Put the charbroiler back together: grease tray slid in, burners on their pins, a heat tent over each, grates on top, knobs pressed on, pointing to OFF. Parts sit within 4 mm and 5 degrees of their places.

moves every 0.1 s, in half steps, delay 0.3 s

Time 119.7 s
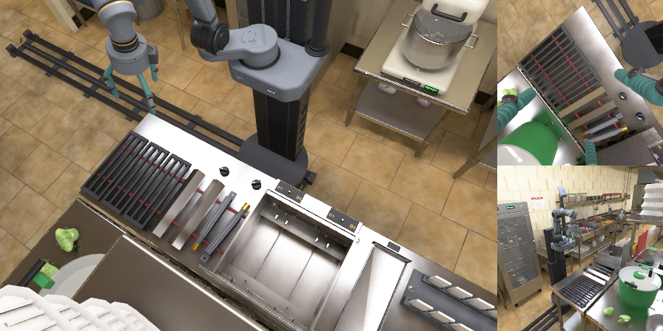C563 R402695408484599496543510590128e444627461

hold
B500500505
B500500519
B500500537
B500500551
B500500560
B500500563
B500500558
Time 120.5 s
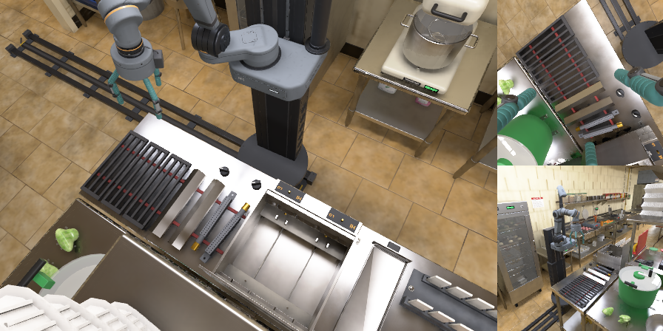C563 R408695401484599495536510593128e446627458

B500500547
B500500533
B500500515
hold
hold
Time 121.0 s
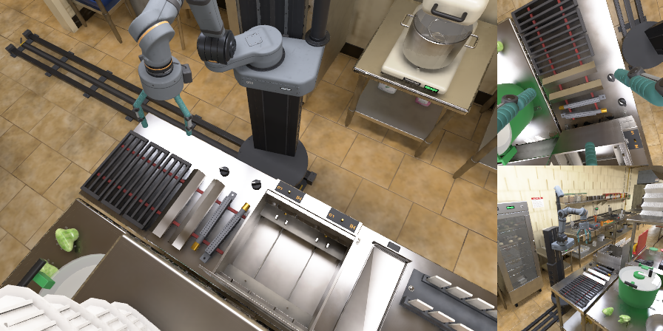C563 R428695385485599492516510598128e453627447

hold
hold
hold
R520504488
R542508478498502499500
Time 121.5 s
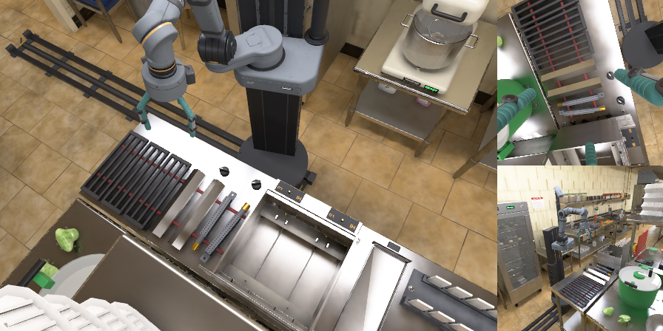C563 R429695384486599492514510598128e454627446

R568516469496504499500
R588526462496504499460
R600534459496504499460
R609540456494504498460
R610544457494504495460
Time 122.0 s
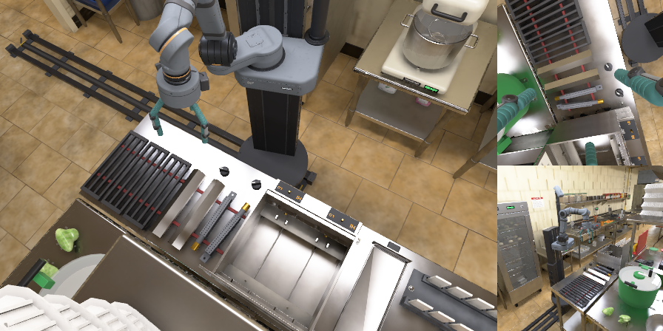C563 R440698378486599490516512598128e456627444

R612544458492506494460
R610546460491506495460
R610546460491506495500
R612548458491506495500
R610548457492506494500
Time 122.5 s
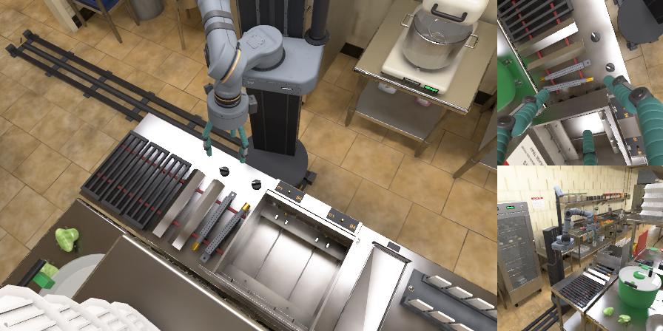C563 R466708367488598486521516596095e464627434

R609548459492506494500
R610548460491506495500
R610548460491506495500
R609548459491506492500e564534449
R607550457491506492500
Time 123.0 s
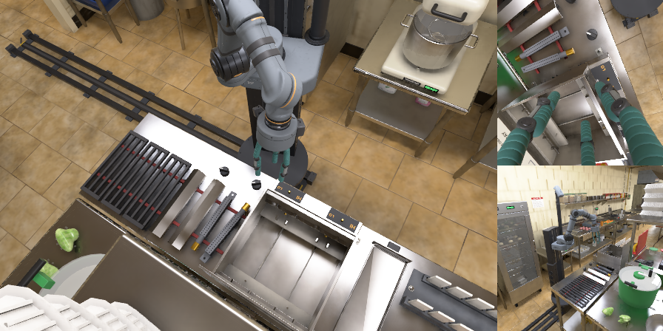C563 R496721356490598480528522594064e478630420

R606552459491506492500
R607550457490506494500
R610552457491506495500
R607552457492506494500
R607552457491506492500
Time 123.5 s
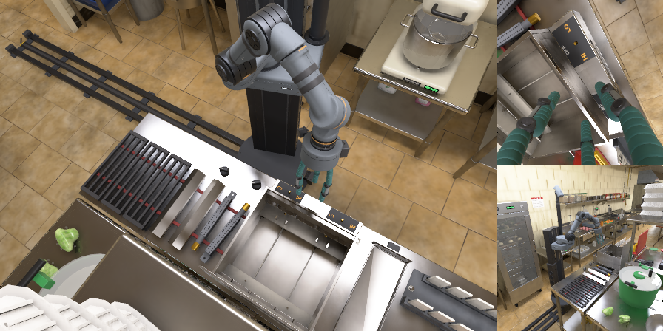C563 R529736344493596474536527589064e498639405

R606554456491506492500
R604554458492506494500
R604556458491506495500
R603558456490504494500
R600562456491504492500
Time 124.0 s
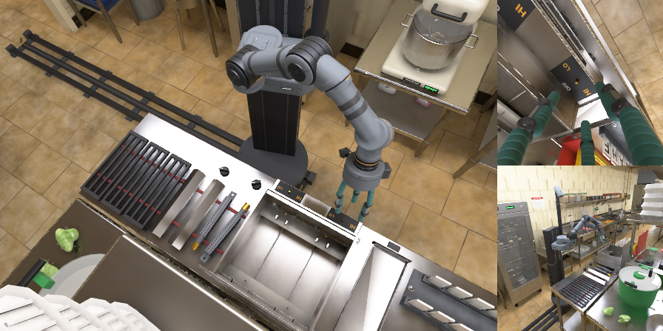C563 R558751333496595468543530585064e521654394

R594564457492504494500
R582564459494504495500
R564562465494502495500
R538554474
R516540482494502498500
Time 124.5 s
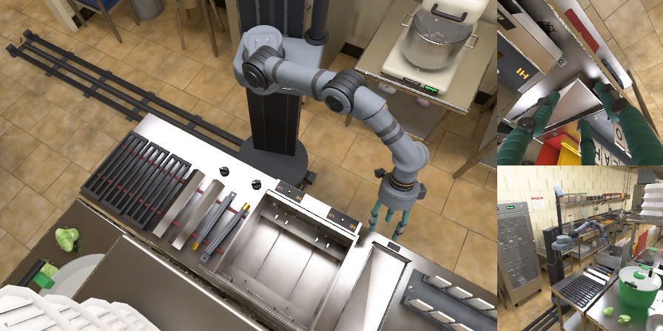C563 R583766323498593464548533582064e545675386

R502522486
R500506494498500499500
R497500497
hold
hold
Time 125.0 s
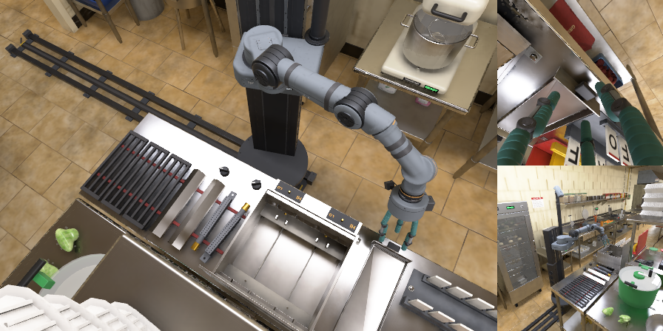C563 R593779317499592461550534579064e554690384

hold
hold
R500500497
hold
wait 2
R502516491
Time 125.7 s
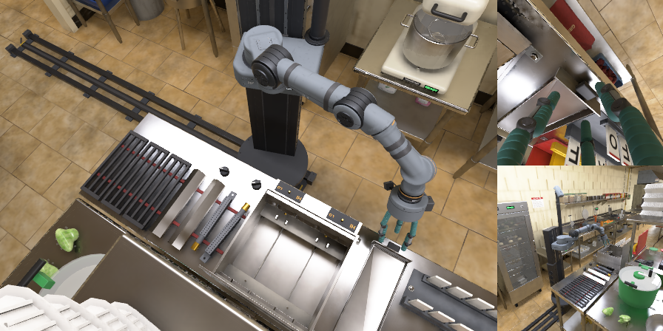C563 R593778317499592461550534579064e554690383

R507532482
R508540478
R507540480
R501536483
R500528487
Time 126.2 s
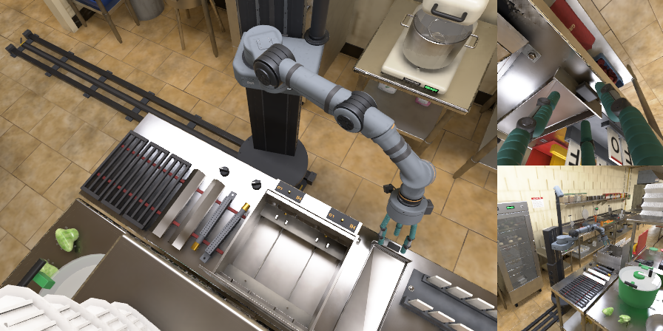C563 R594782315499592461550534579064e555694382

R499516492
R501506496
hold
R500498500500500500472
hold
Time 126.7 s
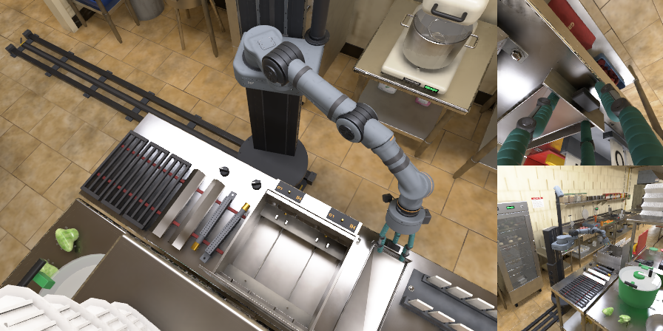C563 R594790311499592461550534579064e557704381

R500500500
hold
hold
hold
hold
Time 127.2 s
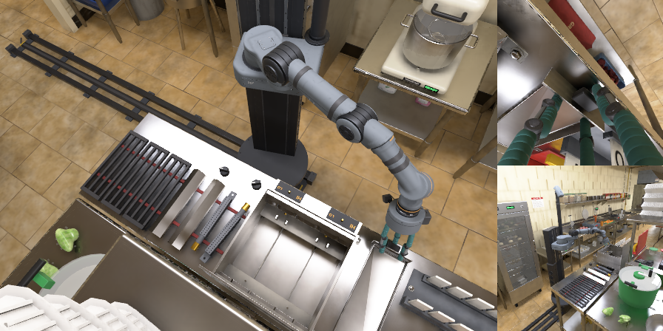C563 R594790310499592461550534579050e558704381

hold
hold
hold
hold
hold
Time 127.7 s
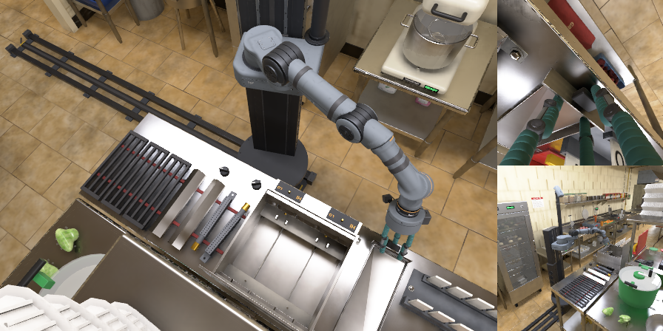C563 R594790310500592461550534580049e557704381

hold
R503500500
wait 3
R507484511496500502500
R516468524495500503500
R529460546e512466526
